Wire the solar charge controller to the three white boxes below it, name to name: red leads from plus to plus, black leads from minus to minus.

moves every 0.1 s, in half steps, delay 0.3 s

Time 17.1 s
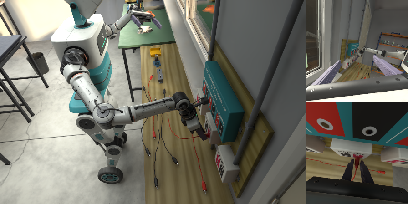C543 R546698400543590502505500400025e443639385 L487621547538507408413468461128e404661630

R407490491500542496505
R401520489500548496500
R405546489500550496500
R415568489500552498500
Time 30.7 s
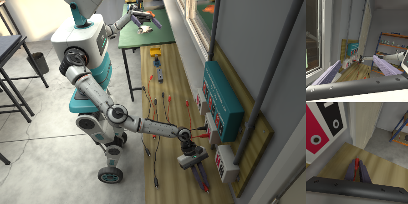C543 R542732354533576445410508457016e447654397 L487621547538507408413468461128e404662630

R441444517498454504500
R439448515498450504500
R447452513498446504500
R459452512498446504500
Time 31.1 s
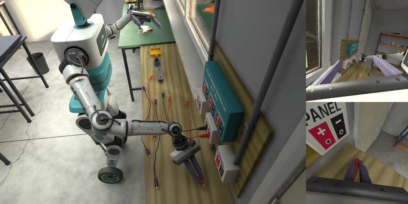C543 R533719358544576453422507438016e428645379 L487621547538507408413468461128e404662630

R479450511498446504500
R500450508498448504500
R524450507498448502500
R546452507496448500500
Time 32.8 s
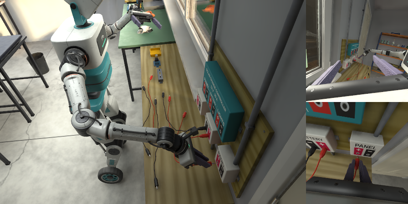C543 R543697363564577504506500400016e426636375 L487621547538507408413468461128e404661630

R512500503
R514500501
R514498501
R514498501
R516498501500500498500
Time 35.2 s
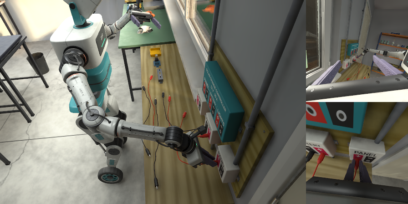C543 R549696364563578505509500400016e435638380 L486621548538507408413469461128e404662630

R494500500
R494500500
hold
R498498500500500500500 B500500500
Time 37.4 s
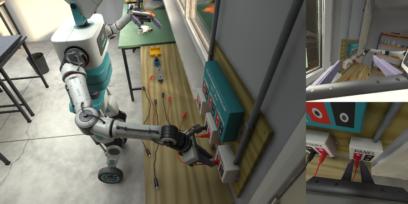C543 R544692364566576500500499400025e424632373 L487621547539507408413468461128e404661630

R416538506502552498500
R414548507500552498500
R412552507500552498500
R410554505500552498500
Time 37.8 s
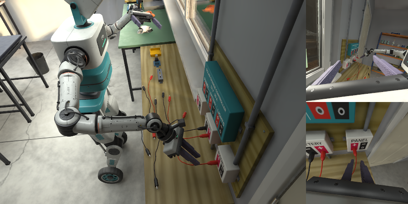C543 R528694365562575477466499406027e412626369 L487621547538507408413468461128e404661630

R410556505500554498500
R412554505500554498500
R416552502500554498500
R426548500500554498500
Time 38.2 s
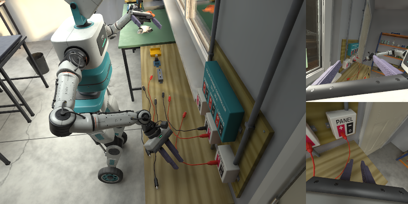C543 R505707366548573452429500430030e410628369 L487621547539507408413468461128e404661630

R440544497498552500500
R456542494498546500500
R472540491498538500500
R483538487500528500500
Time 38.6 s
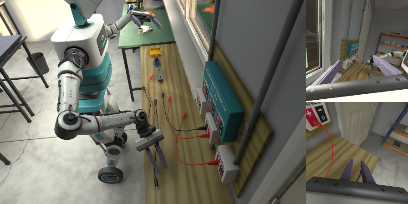C543 R491716366529573438409501459030e414637372 L487621547539507408413468461128e404661630

R491530490500518500500
R496514494
hold
hold
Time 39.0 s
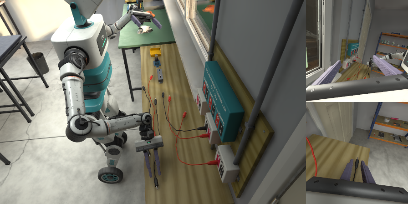C543 R485725364511572431401501485030e419645376 L487621547539507408413468461128e404661630

hold
hold
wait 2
R506512496
R508524494500502502500
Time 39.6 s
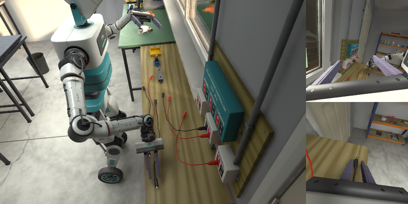C543 R485726364511572431401501485030e419645376 L487621547539507408413468461128e404661630

R506530492
R503526490
R502518492
R502510498
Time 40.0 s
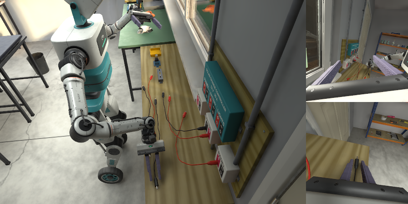C543 R486730363509572431401500486030e420648377 L487621547539507408413468461128e404661630

R500504500
hold
R500500498
R500500498500500500470
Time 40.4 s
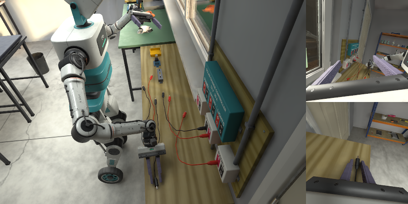C543 R486733362509572431401500486030e420649378 L487621548539507408413468461128e404661630

hold
hold
hold
hold
hold
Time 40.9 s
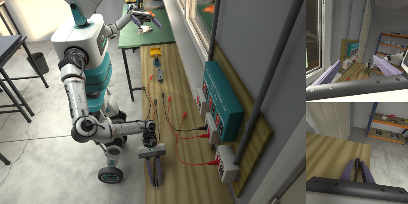C543 R486733361510572431401500486022e420649378 L487621547539507408413468461128e404661630

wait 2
R503474510500490500500
R505448518500480500500
R513440515500468500500
R524444507500456500500
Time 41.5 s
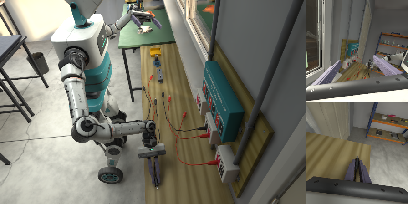C543 R486732362510572431401500485016e419648377 L487621547539507408413468461128e404661630

R536450498500448500500
R544456492500446500500
R553460483500446500500
R561462479500446498500
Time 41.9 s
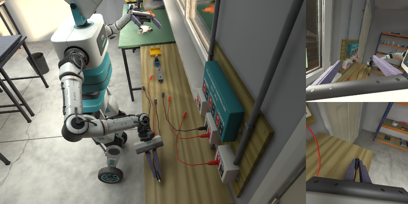C543 R490719364529572437409500458016e412635371 L487621547539507408413468461128e404661630

R567460474500446498500
R569460474500446500500
R567462476502450500500
R563466479502456500500
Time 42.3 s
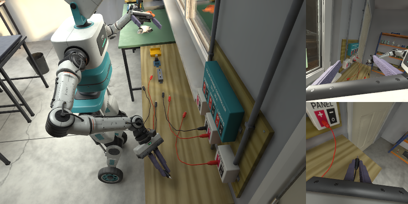C543 R502711360552572453434500425016e406623368 L487621548539507408413468461128e404661630

R559468481500460498500
R557474487498464498500
R554480489498466498500
R554482491500468500500
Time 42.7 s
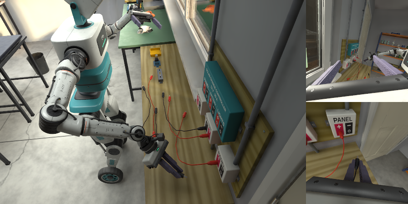C543 R518702354566572478467501405016e405621368 L487621547539507408413468461128e404661630

R558484493500466500500
R562490497498464500500
R562496499498472498500
R556504501500484498500
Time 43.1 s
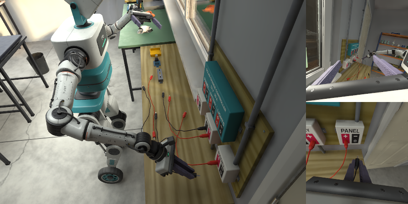C543 R529698352570571492488501401016e412628370 L487621547539507408413468461128e404661630

R538506502500492500500
R516502501498498500500
hold
hold
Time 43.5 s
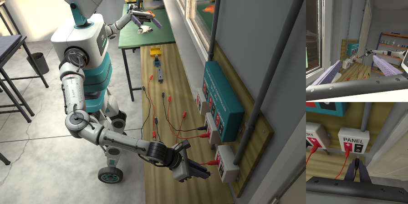C543 R541698352571571505506501400016e425637375 L487621547539507408413468461128e404661630

hold
hold
hold
R508498502
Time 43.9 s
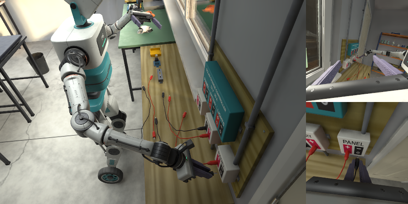C543 R542698352571571505507500400016e425637375 L487621547539507408413468461128e404661630

R514496503500498500500
R516498501
R516498501
R514500501
R514500499
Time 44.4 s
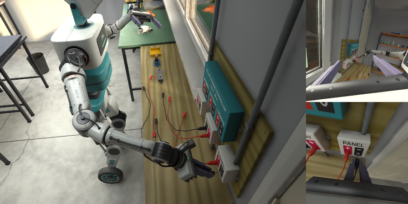C543 R545697352570571506507500400016e428638376 L487621548539507408413468461128e404661630

R516500501
R520502501
R526500501
R528500503
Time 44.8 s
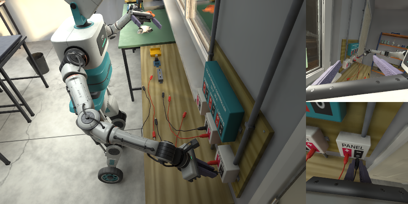C543 R547697352570571506508500400016e432639378 L487621547539507408413468461128e404661630

R530502502
R528502502
hold
R528502502
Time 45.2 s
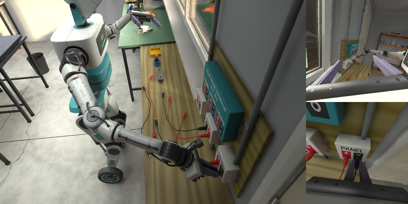C543 R550697353569572506508501400016e437639381 L486621548539507408413469461128e404661630

hold
hold
R510502501
R494502498
R492502500
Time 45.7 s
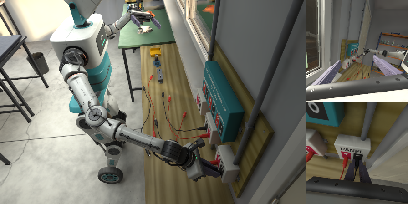C543 R550697353569573506508501400016e438639382 L486621548539507408413469461128e404661630

hold
R494500500500500500500
Re494492494 L500500498
hold
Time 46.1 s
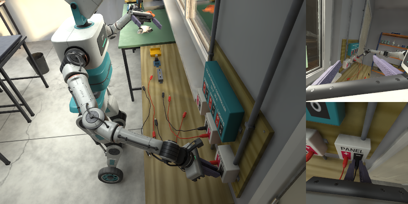C543 R550697353571570505507500400016e434639379 L487621548539507408413468461128e404661630

hold
R498498500500500500500
hold
hold
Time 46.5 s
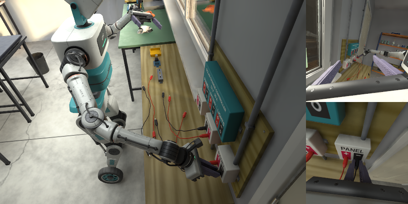C543 R550697353571570505507500400016e433639379 L487621547539507408413468461128e404661630

hold
R500500500
hold
hold
hold
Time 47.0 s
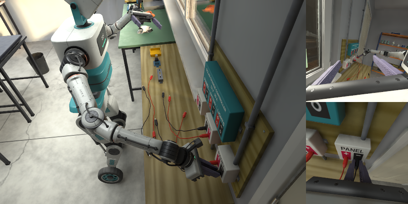C543 R550697353571570505507500400016e434639379 L487621547539507408413468461128e404661630

R500500500500500500510
R500500500500500500509
hold
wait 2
R486488503500504502500
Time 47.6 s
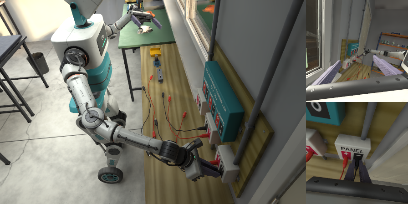C543 R550697353571570505507500400025e434639379 L487621547539507408413468461128e404661630

R466472506500512506500
R450468511500522508500
R447478523501532510500
R446490533503538512505
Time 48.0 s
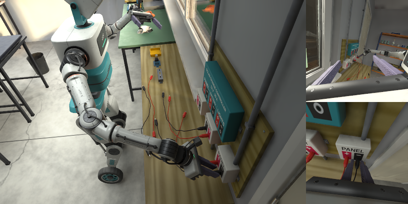C543 R547694353570572502502500400025e429636376 L487621547539507408413468461128e404661630

R444500545505542514500
R439510553505546514500
R435518564507546514500
R434524572509546514500
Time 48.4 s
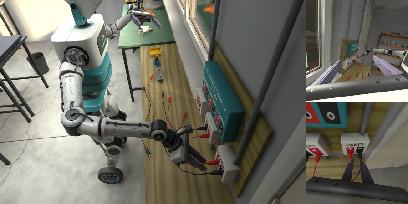C543 R535691360561577484476500403030e419629371 L487621547539507408413468461128e404661630

R438528575509546512500
R440532579509546512500
R440536581509544512500
R442536583511542511500
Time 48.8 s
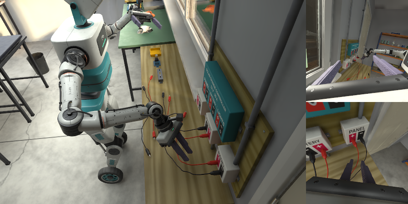C543 R519696377544584468440500420030e419630371 L487621547539507408413468461128e404661630

R446536585511542509500
R448534585510544507500e546534528
R449536587512544507500
R449534587514546507500
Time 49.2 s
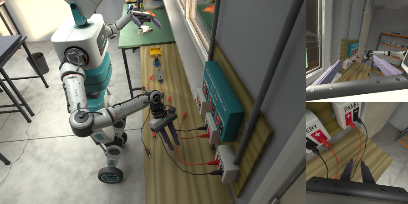C543 R506704395527589462418500443030e427637376 L487621547539507408413468461128e404661630

R449536587514548507500
R451534587514548505500
R452534585512540503500
R454536581510528501500
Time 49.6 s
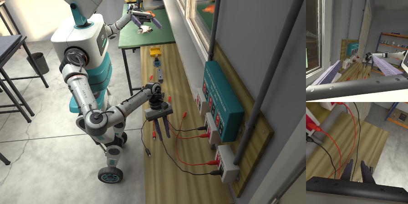C543 R496711412511593464404500471030e435646383 L487621547539507408413468461128e404661630

R460538570506516500500e509532526
R465540558
R476542537
R485542519
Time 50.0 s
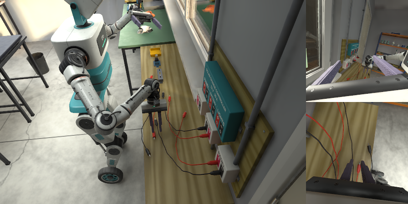C543 R486719429503595469400501493030e439655390 L487621547539507408413468461128e404661630

R492526508
hold
hold
hold
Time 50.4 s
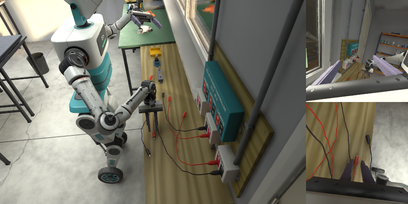C543 R482726435502595469400500494030e439659393 L487621547539507408413468461128e404661630

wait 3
R504504500500500500493
R506508500
R504510500
R504512500498500502500
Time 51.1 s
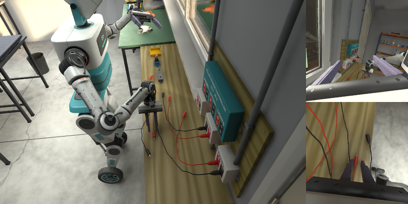C543 R483727435503595470400501493030e439659393 L487621547539507408413468461128e404661630

R504524498
R502532496
R500524496
R500512498
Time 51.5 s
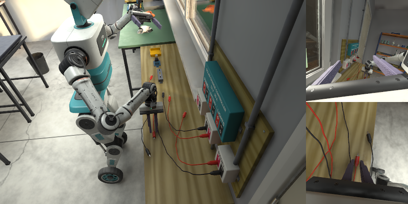C543 R484730435502595469400499493023e439661395 L487621547539507408413468461128e404661630

hold
hold
R500500500500500500477
hold
